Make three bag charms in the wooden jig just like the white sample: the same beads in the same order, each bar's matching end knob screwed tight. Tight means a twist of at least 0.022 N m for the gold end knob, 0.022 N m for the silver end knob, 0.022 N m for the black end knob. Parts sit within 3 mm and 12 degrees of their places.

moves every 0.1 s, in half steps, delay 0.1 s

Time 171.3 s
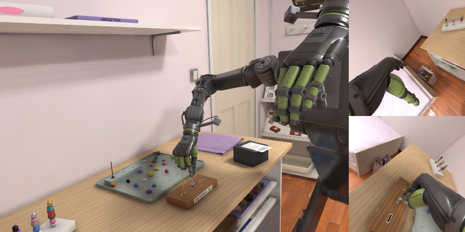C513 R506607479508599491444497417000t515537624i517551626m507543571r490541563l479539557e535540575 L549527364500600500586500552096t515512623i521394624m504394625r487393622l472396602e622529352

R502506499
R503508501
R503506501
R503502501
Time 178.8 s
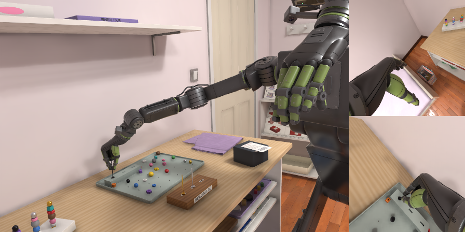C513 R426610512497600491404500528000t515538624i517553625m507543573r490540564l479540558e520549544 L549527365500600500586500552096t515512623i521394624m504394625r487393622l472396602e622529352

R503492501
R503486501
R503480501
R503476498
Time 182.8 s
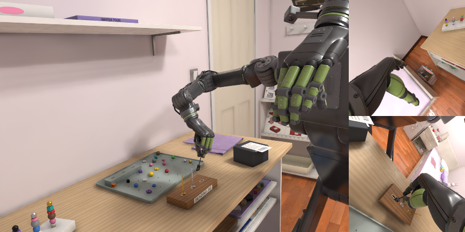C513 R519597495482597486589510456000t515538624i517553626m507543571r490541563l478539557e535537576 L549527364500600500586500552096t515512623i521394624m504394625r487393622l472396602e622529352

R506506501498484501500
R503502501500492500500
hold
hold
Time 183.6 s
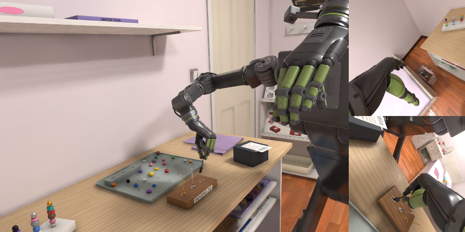C513 R520598495483597483593510466000t515538624i517553626m507543571r490541563l478539557e535538575 L549527364500600500586500552096t515512623i521394624m504394625r487393622l472396602e622529352

hold
R501504502496506498500
R501510502490510495500
R502516503485516491500
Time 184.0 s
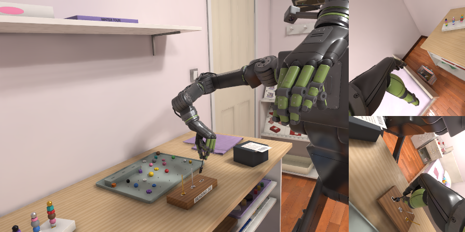C513 R520599495484597481592508463000t515538624i517553626m507543571r490541563l478539557e536537576 L549527364500600500586500552096t515512623i521394624m504394625r487393622l472396602e622529352

R500518504481518489500
R499516503485514491500
R499512503492508495500
R501510502496504498500
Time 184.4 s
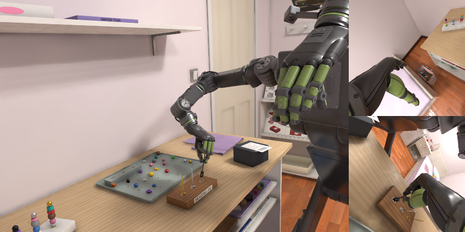C513 R519603495488595472588497453000t515538624i517553626m507543571r490541563l478539557e538536578 L549527365500600500586500552096t515512623i521394624m504394625r487393622l472396602e622529352

R504506500
hold
R502498499
hold
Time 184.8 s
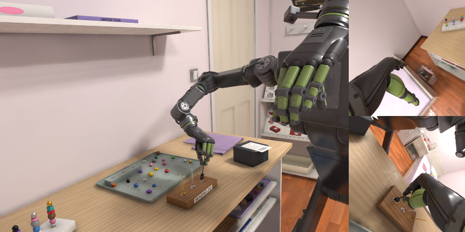C513 R520604495489595471587496452000t515538624i517553626m507543571r490541563l478539557e539537579 L549527364500600500586500552096t515512623i521394624m504394625r487393622l472396602e622529352

hold
R501500502493506500500
R502502503487512499500
R502504503490510499500
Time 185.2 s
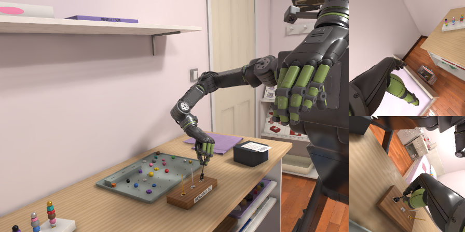C513 R519604495488594468586494449000t515538624i517553626m507543571r490541563l478539557e540535580 L549527364500600500586500552096t515512623i521394624m504394625r487393622l472396602e622529352

R504504502
R504504500500500500500
R504502500503500498500
R501500497506500494500
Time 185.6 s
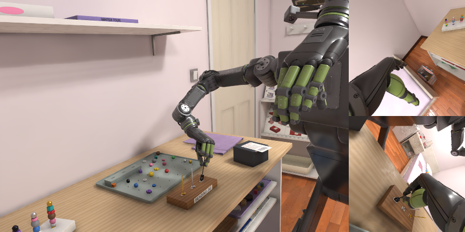C513 R520606496488593466584492447000t515538624i517553626m507543571r490541563l478539557e540535580 L549527365500600500586500552096t515512623i521394624m504394625r487393622l472396602e622529352

R496498493511500491500
R494498490512500490500
R492498488514500489500
R494498490517500489500
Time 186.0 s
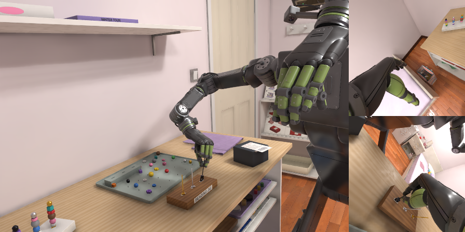C513 R519606495494596474584490446000t515538624i517553626m507543571r490541563l478539557e537540576 L549527365500600500586500552096t515512623i521394624m504394625r487393622l472396602e622529352

R494498490515500490500e476514470
R494500490514500489500
R494502490514500489500
R496502490512500490500
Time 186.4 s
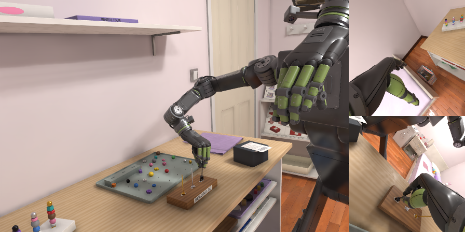C513 R517606493503599485583489445000t515538624i517553626m507543571r490541563l478539557e532543570 L549527364500600500586500552096t515512623i521394624m504394625r487393622l472396602e622529352

R496502490512500492500
R497502495508500495500
R498502497505500497500
hold
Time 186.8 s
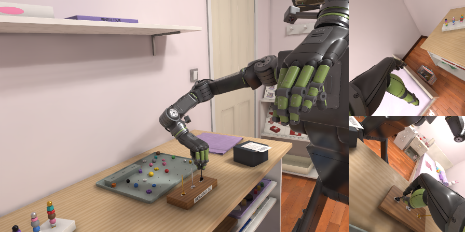C513 R516607491508599492582489444000t515538624i517553626m507543571r490541563l478539557e530546566 L549527364500600500586500552096t515512623i521394624m504394625r487393622l472396602e622529352

hold
R503498501500500500500
hold
hold
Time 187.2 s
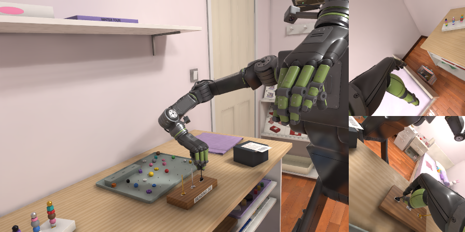C513 R516607491509599493582489445000t515538624i517553626m507543571r490541563l478539557e530546565 L549527364500600500586500552096t515512623i521394624m504394625r487393622l472396602e622529352

R502500499
R502504499
R502508499
R503508501
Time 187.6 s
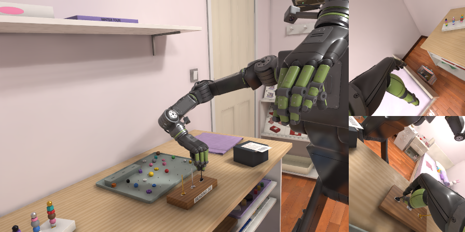C513 R516609491509599493582489445000t515538624i517553626m507543571r490541563l478539557e529546565 L549527364500600500586500552096t515512623i521394624m504394625r487393622l472396602e622529352

R503506501
hold
R502500499
hold
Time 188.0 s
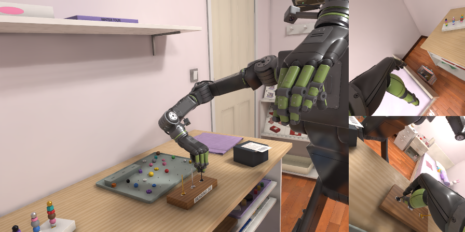C513 R516610491509599493582489445000t515538624i517553626m507543571r490541563l478539557e530547565 L549527364500600500586500552096t515512623i521394624m504394625r487393622l472396602e622529352

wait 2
Rt501501500i500498500
Rt500499500i500499500
Rt500498500i500502500
Rt500496500i500506501
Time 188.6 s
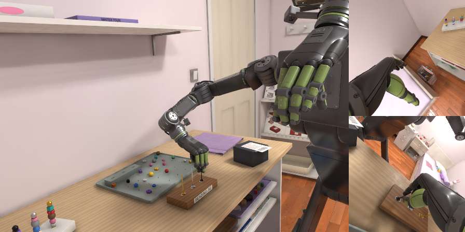C513 R516610491509599493582489445000t515537624i517553626m507543571r490541563l478539557e529547565 L549527364500600500586500552096t515512623i521394624m504394625r487393622l472396602e622529352

Rt500491500i499513499m500500501r500500501l500500501
R501498502t500490500i498515499m500500502r500500502l500500502
Rt500496500i498509498m500500503
Ri499502499
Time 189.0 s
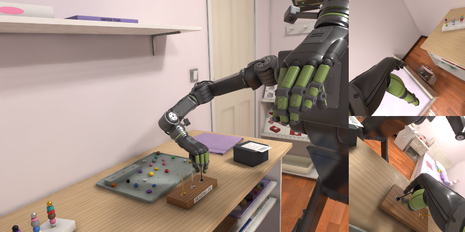C513 R516610491509599493582489445010t515528624i516564625m507543572r490541564l478539558e530547565 L549527364500600500586500552096t515512623i521394624m504394625r487393622l472396602e622529352

Ri500499500r500499501l501500501
R503496501
R503494501
R502492499
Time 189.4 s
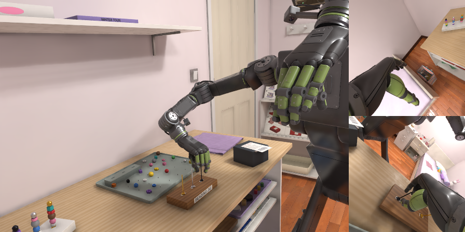C513 R516609491509599493582489445009t515530624i516565625m507543574r490540566l479539559e530547565 L549527364500600500586500552096t515512623i521394624m504394625r487393622l472396602e622529352

R502486499
R503476501
R503464501
R503452501
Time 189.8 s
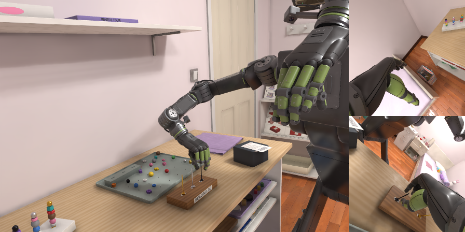C513 R516605491509599493582489445009t515530624i516565625m507543574r490540566l479539559e530545566 L549527364500600500586500552096t515512623i521394624m504394625r487393622l472396602e622529352

R488452508500506500500
R466464521498518501500
R449482535499532503500
R441498542500546504500
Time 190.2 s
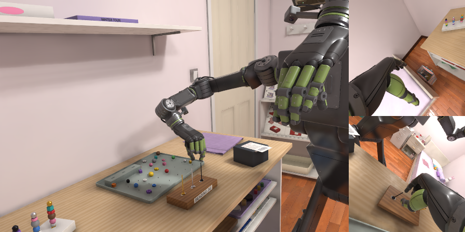C513 R509598495507599491575489434009t515530624i516565625m507543574r490540566l479539559e531541570 L549527364500600500586500552096t515512623i521394624m504394625r487393622l472396602e622529352

R440506543499554506500
R439508541498558508500
R439510541500558507500
R439512539500556507500
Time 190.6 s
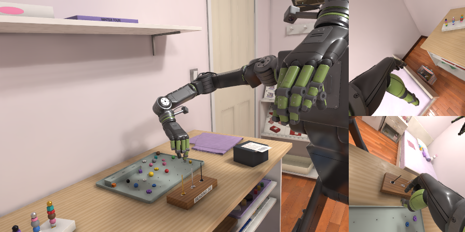C513 R495600504498599490542492410009t515530624i516565625m507543574r490540566l479539559e537536577 L549527365500600500586500552096t515512623i521394624m504394625r487393622l472396602e622529352

R439512539502556506500
R439512539503556508500
R441514538503558508500
R441516538504558507500
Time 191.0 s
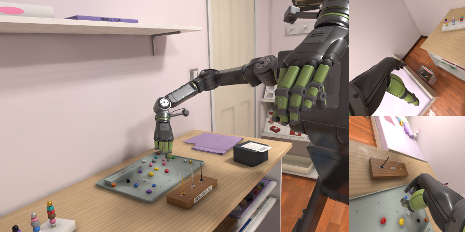C513 R481603512490599494501494400009t515530624i516565625m507543574r490540566l479539559e540533581 L549527365500600500586500552096t515512623i521394624m504394625r487393622l472396602e622529352

R441516538504558507500
R439514539504556507500
R441516538506556506500
R442520535505556504500
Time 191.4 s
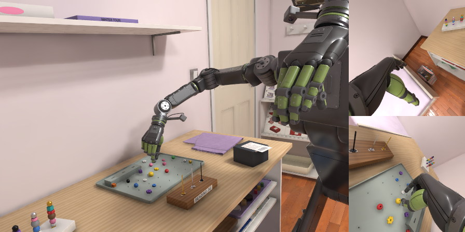C513 R467607521486599503460497408009t515530624i516565625m507543574r490540566l479539559e540533581 L549527365500600500586500552096t515512623i521394624m504394625r487393622l472396602e622529352

R444520531505556504500
R451520527508558505500e482510483
R462518519507554503500
R472514516507548503500
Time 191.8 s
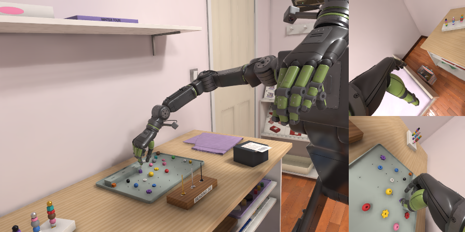C513 R456612528487598512427499432009t515530624i516565625m507543574r490540566l479539559e537535578 L549527365500600500586500552096t515512623i521394624m504394625r487393622l472396602e622529352

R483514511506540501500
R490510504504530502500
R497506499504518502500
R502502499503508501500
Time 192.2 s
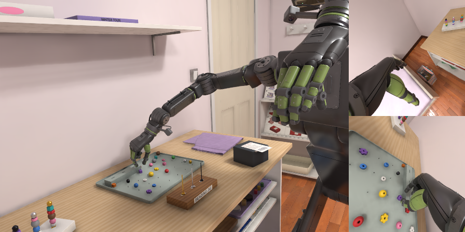C513 R453615529490598518413500450009t515530624i516565625m507543574r490540566l479539559e536538575 L549527365500600500586500552096t515512623i521394624m504394625r487393622l472396602e622529352

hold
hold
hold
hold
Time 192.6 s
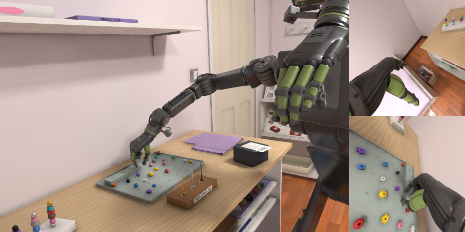C513 R454615529491598518413501451009t515530624i516564625m507543574r490540566l479539559e536539575 L549527365500600500586500552096t515512623i521394624m504394625r487393622l472396602e622529352

hold
R502490499496504498500t500499500i499501500
R501482497491508496500
R495474492487514494500
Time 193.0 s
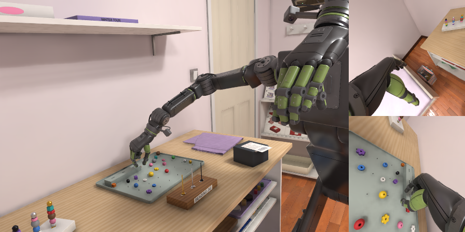C513 R453614529492598516411501454010t515529624i515565625m507543574r490540566l479539559e536538575 L549527365500600500586500552096t515512623i521394624m504394625r487393622l472396602e622529352

R490472485484516494500t500499500
R489490479483516492500
R489512479484514494500
R493520485488510496500
